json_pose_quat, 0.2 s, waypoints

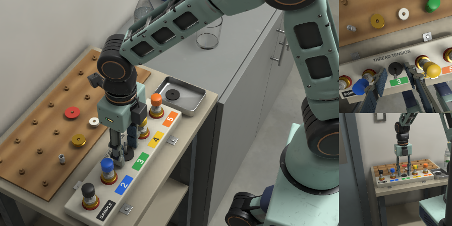R 438 88 54, 1 0 -100, -13 -99 0, 48. Camera 115 690 961, 22 -62 -76, -94 -35 1
{"arm": {"position": [0.438, 0.088, 0.054], "rotation": [0.000, -0.998, 0.066, -0.004], "gripper": 0.048}}

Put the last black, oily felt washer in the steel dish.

{"arm": {"position": [0.438, 0.087, 0.052], "rotation": [-0.003, -0.998, 0.066, -0.003]}}
